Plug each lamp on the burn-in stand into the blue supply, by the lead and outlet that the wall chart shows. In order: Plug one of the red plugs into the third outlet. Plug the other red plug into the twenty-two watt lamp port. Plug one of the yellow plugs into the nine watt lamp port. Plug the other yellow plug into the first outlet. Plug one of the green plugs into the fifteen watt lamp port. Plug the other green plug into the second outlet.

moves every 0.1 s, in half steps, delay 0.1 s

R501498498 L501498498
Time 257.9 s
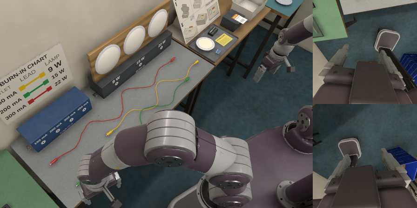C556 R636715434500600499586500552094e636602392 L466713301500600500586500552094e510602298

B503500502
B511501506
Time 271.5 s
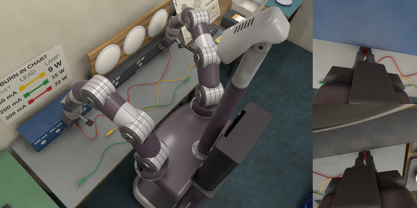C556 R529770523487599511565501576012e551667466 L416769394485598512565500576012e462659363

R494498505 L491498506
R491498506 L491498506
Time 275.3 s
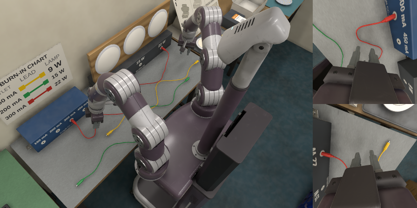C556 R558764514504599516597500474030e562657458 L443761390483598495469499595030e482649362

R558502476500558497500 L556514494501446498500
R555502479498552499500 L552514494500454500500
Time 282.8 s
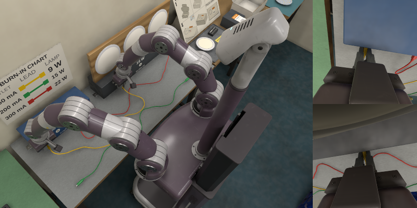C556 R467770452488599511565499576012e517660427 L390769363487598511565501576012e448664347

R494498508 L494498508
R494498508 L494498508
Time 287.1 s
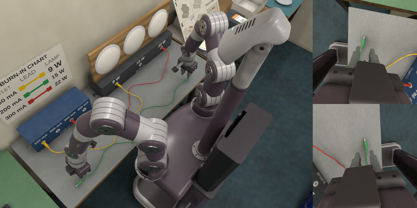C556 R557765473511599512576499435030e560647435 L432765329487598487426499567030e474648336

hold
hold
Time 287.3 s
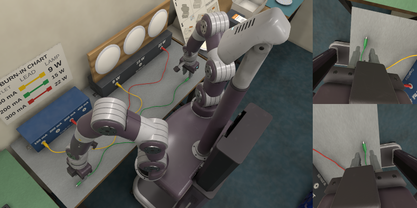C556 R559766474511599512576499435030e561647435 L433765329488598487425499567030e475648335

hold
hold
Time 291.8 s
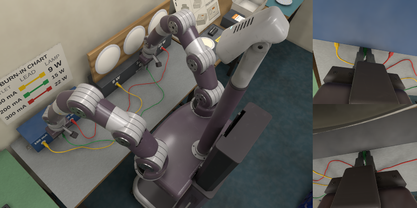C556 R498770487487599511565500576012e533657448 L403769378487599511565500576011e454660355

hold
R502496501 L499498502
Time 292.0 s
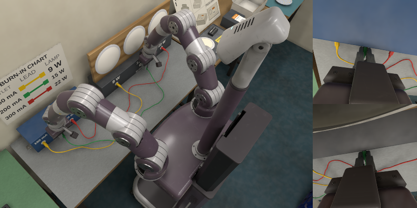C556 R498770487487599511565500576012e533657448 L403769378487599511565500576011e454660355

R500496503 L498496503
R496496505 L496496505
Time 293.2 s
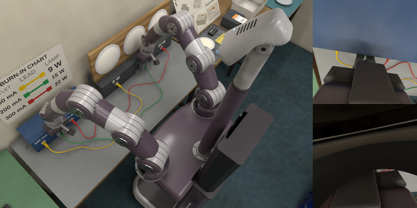C556 R495770490489599510565500576012e531660450 L401769381489599510565500576011e452663357

hold
hold
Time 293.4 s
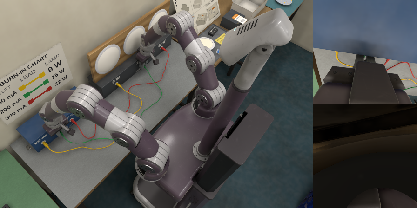C556 R495770490489599509565500576012e530660450 L401769381489599510565500576011e452663357

R494498508 L492498507
R502498501 L500498500
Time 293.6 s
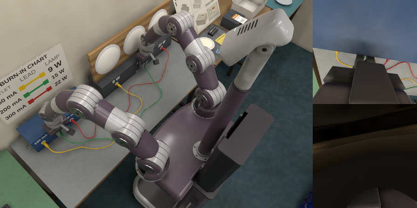C556 R495770490489599510565500576012e530660450 L401769381489599510565500576011e452663357

R504498498 L505498496
R508498496 L506498495
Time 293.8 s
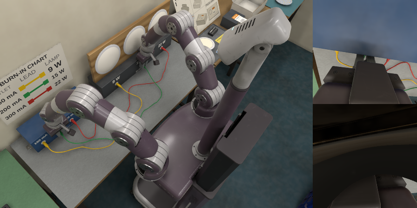C556 R495770490488599511565500576012e531659450 L401769381487599511565500576011e452662357

L506498495
hold
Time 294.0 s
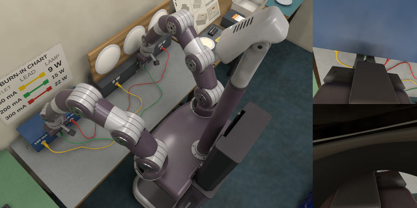C556 R495770490487599511564500576012e531659450 L401769381487598511565500576011e453661356

hold
R504498498500502500518 L504498498498500499519
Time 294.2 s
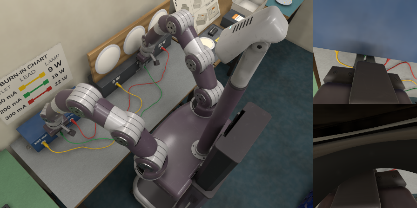C556 R495770490487598511564500576012e531658449 L400769381487598511565500576011e453661356

R502498501 L501498498
L500496500500500500500
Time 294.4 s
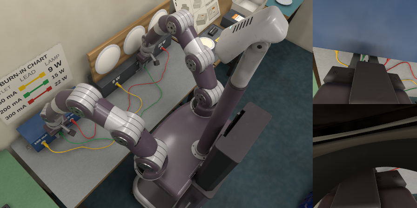C556 R495770490487598512565500576012e531658449 L401769381487599511565500576030e453661356

hold
hold
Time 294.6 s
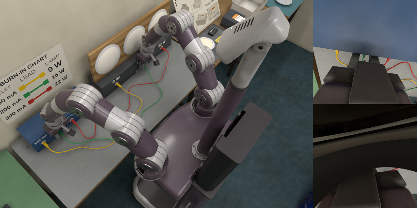C556 R495770490487598511565500576012e531659450 L401769381487599511565500576030e453661356

R504494498 L503496500
R510474493 L510474493
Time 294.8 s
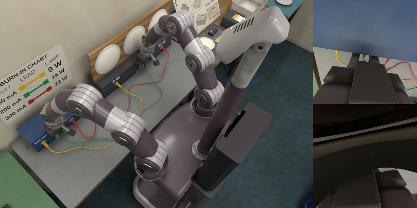C556 R495770490487598511565500576030e531659450 L401769381487599511565500576030e453661356

R522450484 L520450483
R538434469 L538434469
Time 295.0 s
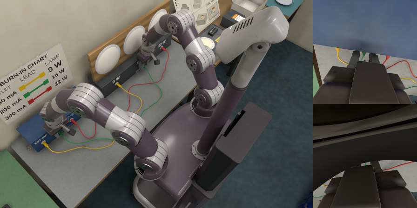C556 R496766489487598512565500576030e532657448 L402766380487599511565500576030e454660356

R552430456 L552432456
R557436453 L558436451
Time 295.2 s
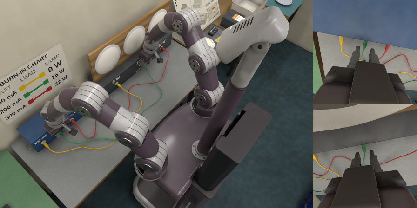C556 R500759486487598512565500576030e536652444 L406759377487598511565500576030e459655353

R554444453 L556444454
R542460464 L543458465
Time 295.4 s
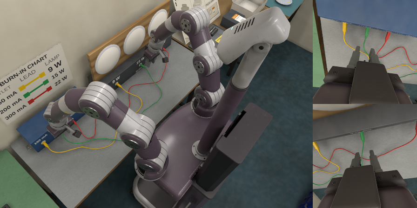C556 R506753481486598512565500576030e542646438 L412752371486598511565500576030e466649349

R531474475 L531474475
R516488489 L515488486
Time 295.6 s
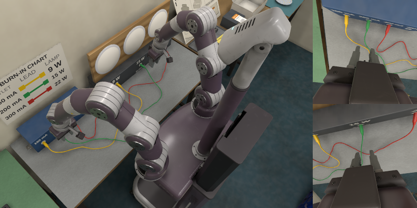C556 R509750478486598512565500576030e547642433 L415749369486598511565500576030e471645346

R506494495
hold
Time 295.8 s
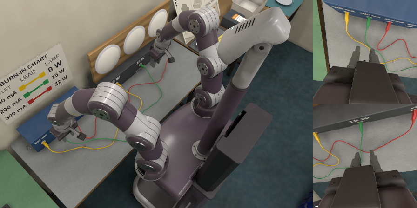C556 R511748476487598512565500576030e548641432 L417748367487598511565500576030e473644345

hold
hold
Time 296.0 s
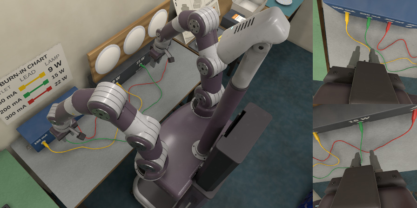C556 R511748476487598511565500576030e549641432 L416748367487599511565500576030e473644345

hold
L503496500
R501498498
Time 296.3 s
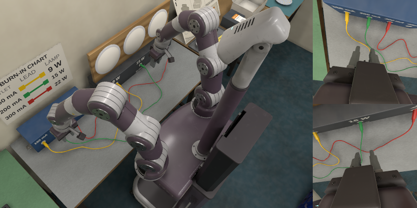C556 R511748476487598511565500576030e549641432 L417748367487599511565500576030e473644345

L503498500
hold
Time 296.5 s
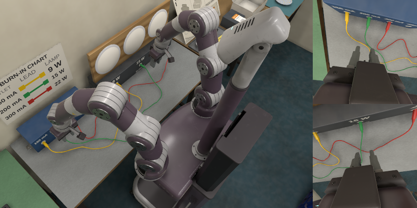C556 R511748476487598511565500576030e548641432 L417747367487599511565500576030e473644345

hold
hold
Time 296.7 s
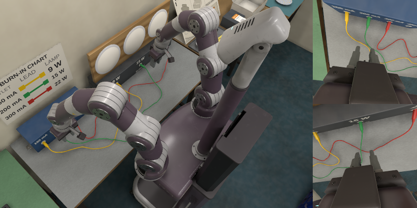C556 R511748476487598511565500576030e548641432 L417748367487599511565500576030e473644345

hold
hold
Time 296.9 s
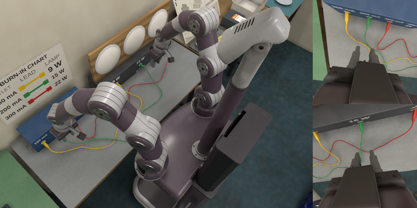C556 R511748476487598511565500576030e549641432 L417748367487599511565500576030e473644345

hold
hold
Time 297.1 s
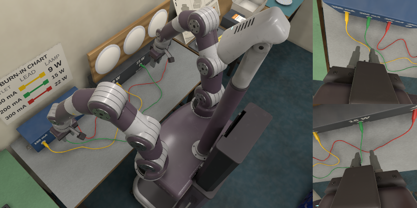C556 R511748476487598511565500576030e549641432 L417748367487599511565500576030e473644345

done
